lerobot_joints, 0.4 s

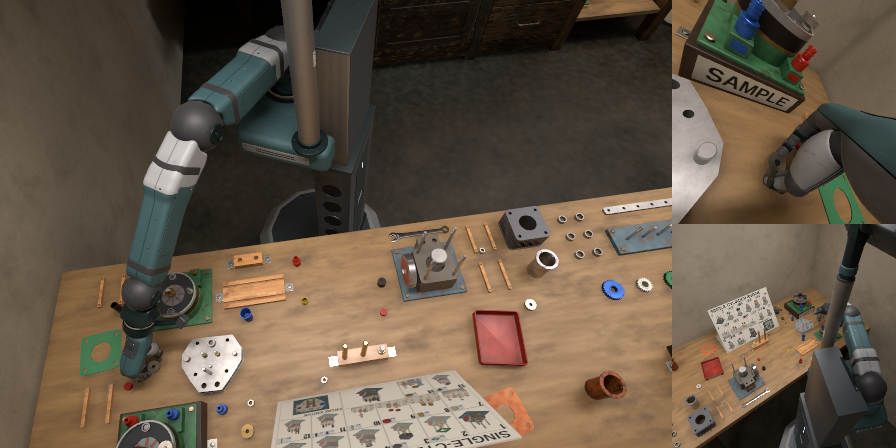R joints -82 74 55 13 0, 153 747 17, 0 2 -100, 14 99 2, 14, tips 15 25 125, 15 64 126, 7 44 74. Torso joints 674. Base. Camera -323 785 1014, 15 -47 -87, -96 -30 -1
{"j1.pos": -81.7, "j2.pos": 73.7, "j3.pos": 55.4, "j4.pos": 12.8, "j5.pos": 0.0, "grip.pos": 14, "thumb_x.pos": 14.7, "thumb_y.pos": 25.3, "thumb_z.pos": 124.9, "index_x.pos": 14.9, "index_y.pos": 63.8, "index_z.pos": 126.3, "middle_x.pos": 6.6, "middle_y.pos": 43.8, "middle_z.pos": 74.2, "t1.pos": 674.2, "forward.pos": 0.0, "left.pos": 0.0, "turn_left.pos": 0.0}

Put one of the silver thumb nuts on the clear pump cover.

{"j1.pos": -81.7, "j2.pos": 72.9, "j3.pos": 56.3, "j4.pos": 12.6, "j5.pos": 0.0, "grip.pos": 0, "thumb_x.pos": 16.8, "thumb_y.pos": 40.3, "thumb_z.pos": 120.6, "index_x.pos": 16.9, "index_y.pos": 50.8, "index_z.pos": 121.3, "middle_x.pos": 6.6, "middle_y.pos": 43.9, "middle_z.pos": 69.7, "t1.pos": 674.2, "forward.pos": 0.0, "left.pos": 0.0, "turn_left.pos": 0.0}
